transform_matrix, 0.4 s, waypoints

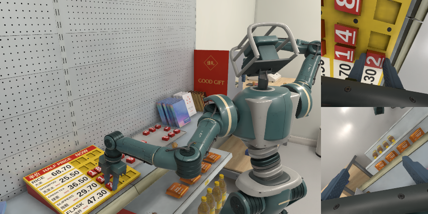R 347 -231 1262, 0 0 -100, 0 100 0, 110. L 117 672 960, 15 13 -98, -84 -51 -19, 35. Base. Camera -777 798 1561, 89 -35 -30, -38 -92 -4
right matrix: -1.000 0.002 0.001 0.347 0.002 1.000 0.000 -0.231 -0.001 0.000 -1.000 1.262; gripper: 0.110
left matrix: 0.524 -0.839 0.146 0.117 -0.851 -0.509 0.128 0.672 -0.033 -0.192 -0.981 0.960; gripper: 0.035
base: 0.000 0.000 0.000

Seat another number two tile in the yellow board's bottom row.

left matrix: 0.519 -0.843 0.139 0.118 -0.854 -0.508 0.111 0.673 -0.023 -0.177 -0.984 0.959; gripper: 0.025
